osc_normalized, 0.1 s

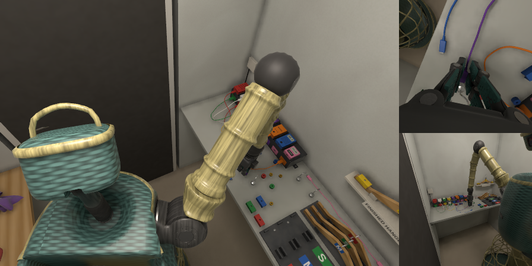R 423 -520 56, 0 0 -100, 67 -74 0, 13. Base. Camera -158 -211 1180, 58 -6 -81, -2 -100 6

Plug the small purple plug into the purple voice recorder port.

[0.039, -0.010, 0.110, 0.001, -0.003, 0.053, 1.00, 0.000, 0.000, 0.000]
